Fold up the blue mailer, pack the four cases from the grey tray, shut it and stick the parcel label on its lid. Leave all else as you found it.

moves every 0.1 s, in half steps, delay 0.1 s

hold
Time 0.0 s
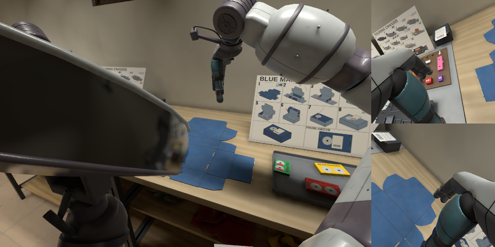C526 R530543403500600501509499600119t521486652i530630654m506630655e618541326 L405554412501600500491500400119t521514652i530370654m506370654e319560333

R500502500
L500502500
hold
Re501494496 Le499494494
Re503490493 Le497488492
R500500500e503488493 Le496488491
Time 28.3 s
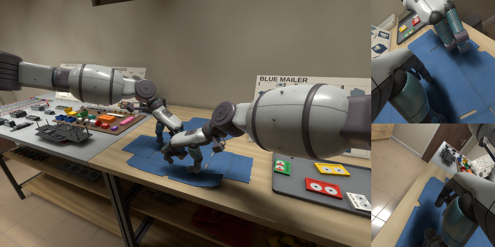C526 R494600374481598508410479539033t524522637i524595639m508554593e588516274 L484603407501600500408501540054t521493653i522391655m509446592e360517386

R525470490
R536466487
R542472484
R547484481e518484462
R552492485e516488463
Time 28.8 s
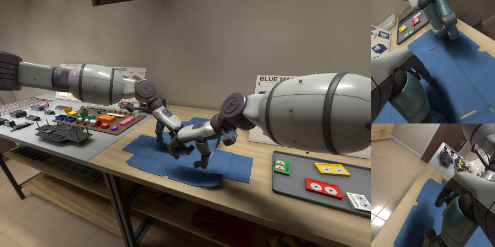C526 R502593370481598509410479539033t524522637i524595639m508554593e592512265 L484603407501600500408501540054t521493653i522391655m509446592e360517386

R567492498e511492470
R580488514e508494478
R594488526e506494487
R603492528e505496491
R608496525e503496491
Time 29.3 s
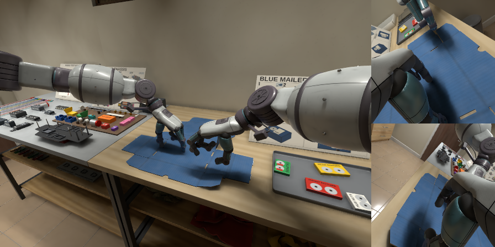C526 R519590371481598509410479539033t524522637i524595639m508554593e594511260 L484603406501600500408501540054t521493653i521391655m509446592e359517387

R607504519e501500494
R607512518e500502498
R602518514e496506503
R581530508e495512505
R553538503e495514505
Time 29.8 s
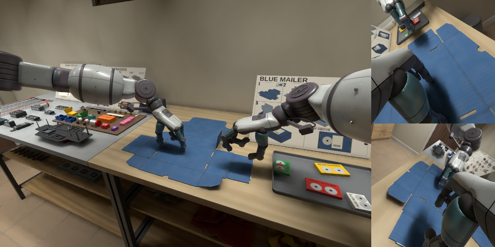C526 R550591376480598509410479539033t524521637i524595639m508554593e594512259 L484603407501600500408501540054t521493653i522391655m509446592e360517386

R524532498
R508512501
hold
hold
hold
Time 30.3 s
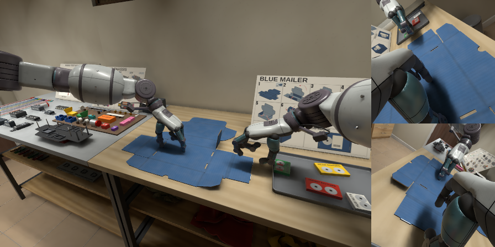C526 R555596375481598509410479539033t524521637i524595639m508554593e594513259 L484603407501600500408501540054t521493653i522391655m509446592e360517386

hold
R480504491 L496524499
R458504479 L496528499
R433506465
R417506458500502500500e510492466
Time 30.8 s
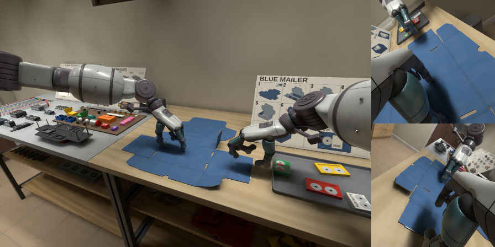C526 R547596371481598509410480539033t524521637i524595639m508554593e595513256 L484603406501600500408501540054t521493653i521391655m509446592e360517386

R410506453e509490468
R413504455500502502500e507494472 L496528501
R425510465e503500481
R442520474
R466528490
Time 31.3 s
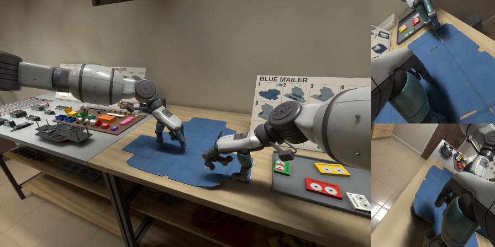C526 R527598360482598509411480540033t524521637i524595639m508554593e596511250 L484603406501600500408501540054t521493653i521391655m509446592e360517387

R482538499
R485528509
R482510513
R478502514
R476502514
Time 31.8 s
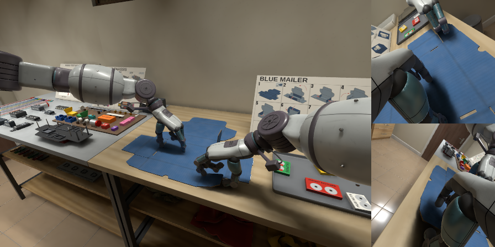C526 R521604360481598509411479540033t524521637i524595639m508554593e595515252 L484603407501600500408501540054t521493653i522391655m509446592e360517386

R478496514
R480488514e501490518
R480476514
R480466514
R478464514
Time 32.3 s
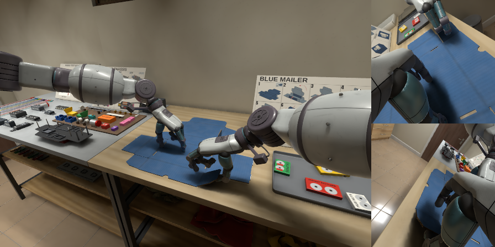C526 R514599363481598509411479540033t524521638i524595639m508554593e594513256 L484603407501600500408501540054t521493653i522391655m509446592e360517387

R474470515
R469474518
R471478519
R482488513
Rt499500500
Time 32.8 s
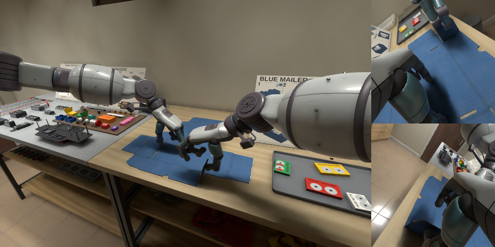C526 R508592367481598509411479540033t524521638i524595639m508554593e594512261 L484603407501600500408501540054t521493653i522391655m509446592e360517387

hold
hold
R482500511
R463498521e491496532
R454502525e489496543
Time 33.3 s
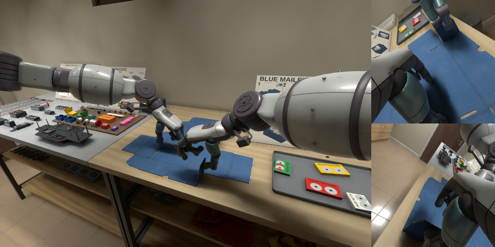C526 R505592368481598509411479540033t523521638i524595639m508554593e594512262 L484603406501600500408501540054t521494653i522391655m509446592e360517387

R456508526t501501500
R459524520
R467530520
R472534515
R480536514
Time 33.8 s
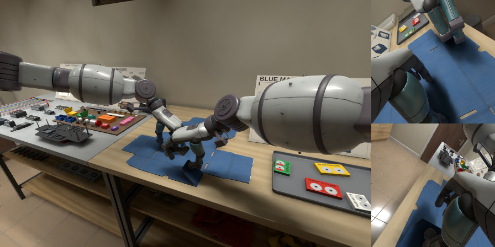C526 R494596373481598509411479540033t524521638i524595639m508554593e590514272 L484603407501600500408501540054t521493653i522391655m509446592e360517387

R484532511
R491524508
R500500502
R512478498e509480492
R525466493
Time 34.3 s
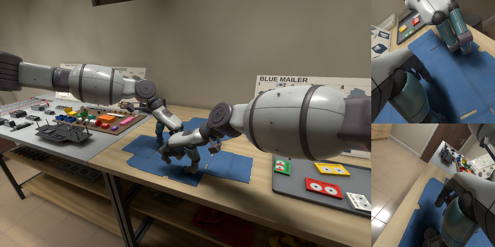C526 R492599373481598509411479540033t524522638i524595639m508554593e588516274 L484603407501600500408501540054t521493653i522391655m509446592e360517387

R534468488
R540478485
R544482486t500499500
R548490485
R553494491e512488467
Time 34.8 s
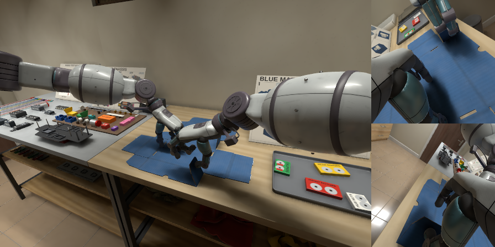C526 R503592369481598509411479540033t524521638i524595639m508554593e593512265 L484603407501600500408501540054t521493653i522391655m509446592e360517387

R568492506
R585488521
R594490526
R600494525e504492489
R603500520e505492491
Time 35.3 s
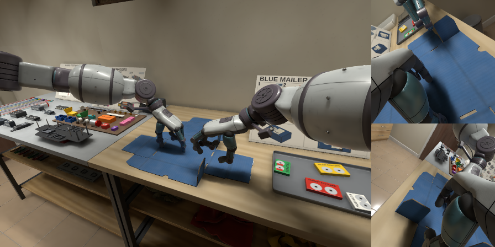C526 R525589372481598509411479540033t524521638i524595639m508554593e595510259 L484603407501600500408501540054t521493653i522391655m509446592e360517386

R603508518e503498493
R602514516
R598516515
R576530507
R547540500
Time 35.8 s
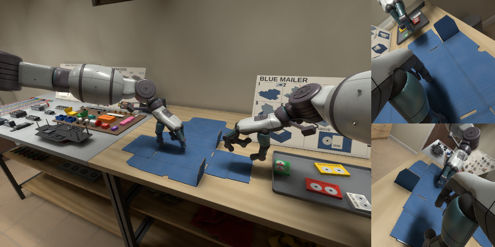C526 R549591375480598509411478540033t524521638i524595639m508554593e595511258 L484603407501600500408501540054t521493653i522391655m509446592e360517387

R520530500
R507512503
hold
hold
R499522504e497502507
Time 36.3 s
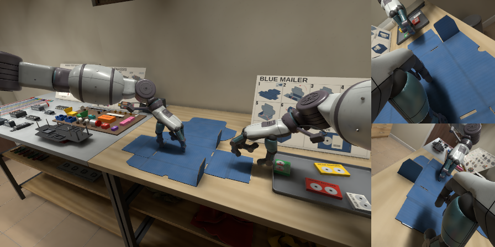C526 R553596375481598509411479540033t524521638i524595639m508554593e594514258 L484603407501600500408501540054t521493653i522391655m509446592e360517387

R499540504e494510511
R497542505
R499532504
R499524504
R498520502
